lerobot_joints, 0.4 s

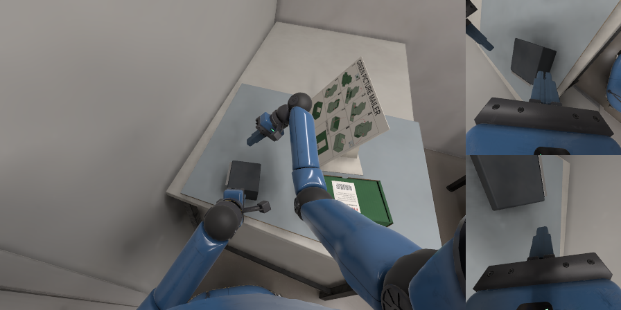R joints 8 33 75 43 -107 19, 628 -142 134, 4 65 -76, 21 74 64, 0. L joints -49 -5 128 -14 -84 123, 404 -72 128, 58 -30 -76, -77 11 -63, 3. Torso joints 736. Base. Camera 103 -9 773, 59 -7 -80, -12 -99 0
{"right_j1.pos": 7.6, "right_j2.pos": 33.5, "right_j3.pos": 75.0, "right_j4.pos": 42.6, "right_j5.pos": -106.6, "right_j6.pos": 18.7, "right_grip.pos": 0, "left_j1.pos": -48.6, "left_j2.pos": -4.7, "left_j3.pos": 127.6, "left_j4.pos": -13.8, "left_j5.pos": -84.3, "left_j6.pos": 122.8, "left_grip.pos": 4, "t1.pos": 736.4, "forward.pos": 0.0, "left.pos": 0.0, "turn_left.pos": 0.0}

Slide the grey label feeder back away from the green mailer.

{"right_j1.pos": 7.7, "right_j2.pos": 31.0, "right_j3.pos": 70.9, "right_j4.pos": 41.9, "right_j5.pos": -102.7, "right_j6.pos": 14.7, "right_grip.pos": 0, "left_j1.pos": -47.9, "left_j2.pos": -7.2, "left_j3.pos": 121.5, "left_j4.pos": -13.3, "left_j5.pos": -75.6, "left_j6.pos": 123.7, "left_grip.pos": 0, "t1.pos": 736.4, "forward.pos": 0.0, "left.pos": 0.0, "turn_left.pos": 0.0}
